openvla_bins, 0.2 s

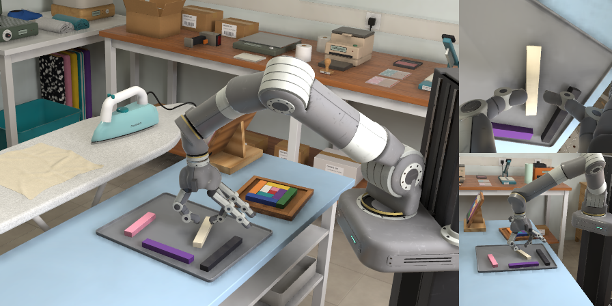R -67 188 1794, 9 93 36, 98 -1 -22, 24, tips 0 -25 158, 30 125 157, 0 23 160, -30 125 157. Base. Camera 1698, 5 -92 -39

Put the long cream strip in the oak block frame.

127 134 131 128 128 128 41 128 128 128 128 128 128 128 128 128 128 128 128 128 128 128
